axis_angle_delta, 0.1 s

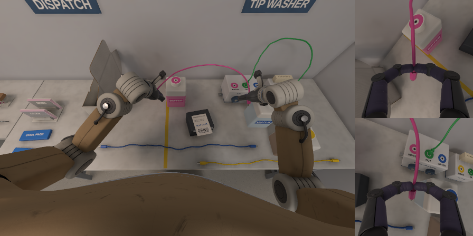R 504 -272 1004, 62 -4 -78, 24 -94 24, 0, tips 0 -9 130, 0 7 131. L 478 138 1022, 65 -6 -76, -54 -74 -40, 0, tips 0 8 130, 0 -7 131. Base. Head 6 60. Camera 82 6 1485, 49 5 -87, 10 -100 0

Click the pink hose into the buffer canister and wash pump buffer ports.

right position: 4.1 0.4 0.1; rotation: 0.57 -0.81 0.11 7.4; thumb: 0.0 1.8 -1.3; index: 0.0 -2.7 -2.3
left position: 4.5 -2.8 0.7; rotation: -0.82 -0.58 0.07 9.5; thumb: 0.0 -1.8 -1.4; index: 0.0 2.7 -2.3
base: 0.0 0.0 0.0
head: 0.0 -0.1
